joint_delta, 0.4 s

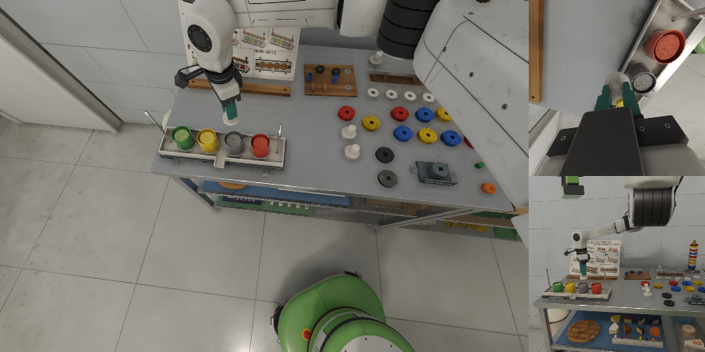R joints 27 82 -101 71 -94 77 -50, 881 110 129, 0 0 -100, -100 -8 0, 23. Torso joints 488. Base. Head -24 69. Camera 493 172 582, 33 -15 -93, -41 -91 0

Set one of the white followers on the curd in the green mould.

R351497521377514508559492 B500500500
